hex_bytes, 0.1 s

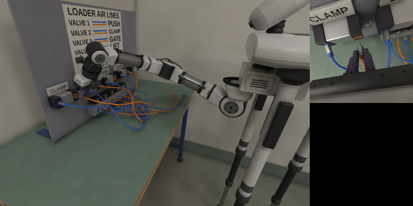R -312 295 659, -45 87 20, 39 -1 92, 14. Base. Camera 503, 1 44 90, 100 -2 0

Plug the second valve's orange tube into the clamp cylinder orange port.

8267FC814800800800FF2800800800
